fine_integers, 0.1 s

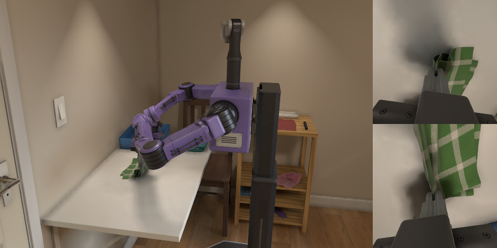R 462 -50 840, 6 0 -100, 100 1 6, 3. L 462 97 841, 6 0 -100, 100 1 6, 4. Base. Camera -71 1509 1526, 21 -93 -31, -98 -22 0
46235,-5006,83968,21822,21974,585,348,46239,9743,84071,21788,21987,643,370,0,0,0

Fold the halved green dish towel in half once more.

48540,-5030,86746,21440,21587,1329,0,48677,9786,86849,21460,21654,1322,49,-3,0,1
